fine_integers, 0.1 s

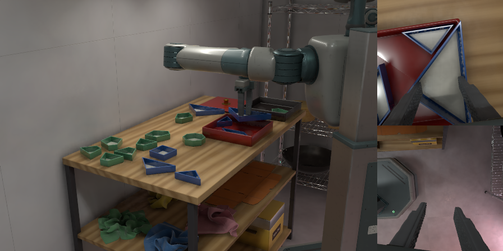R 421 -319 227, 0 0 -100, 55 -84 0, 52. L 449 240 74, 0 0 -100, 70 -71 0, 68. Base. Camera -1235 878 637, 92 -21 -33, -22 -97 -1
42093,-31936,22750,-30062,-8985,-34,5223,44851,23982,7412,29049,11961,-4,6832,0,0,0

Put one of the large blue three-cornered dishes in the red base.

42090,-31930,22744,-30062,-8985,-31,5223,44747,24024,7340,29044,11958,1,7533,0,0,-2
